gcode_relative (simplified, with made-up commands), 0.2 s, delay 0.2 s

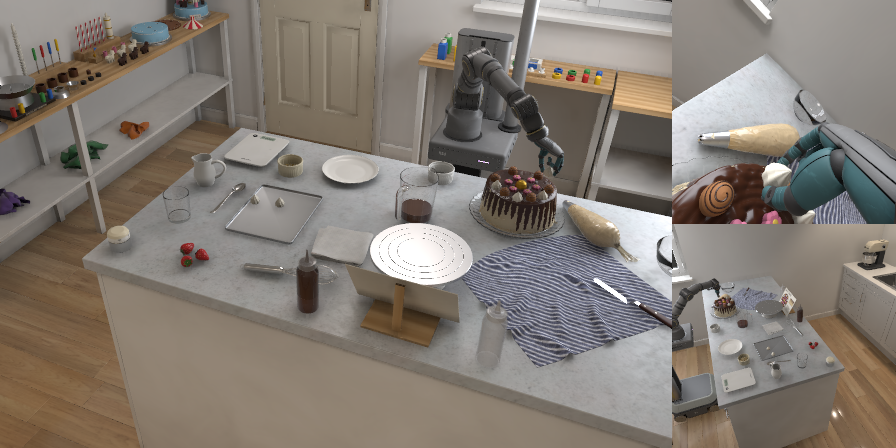R 483 356 168, 0 0 -100, 19 98 0, 13, tips 12 22 104, 13 58 105, 5 37 55. Base. Camera 2344 416 1162, -76 -31 -57, -39 92 1

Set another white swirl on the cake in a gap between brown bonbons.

G91 G1 X-0.1 Y0.4 Z-1.7 A0.0 B0.0 C0.0 S0.0
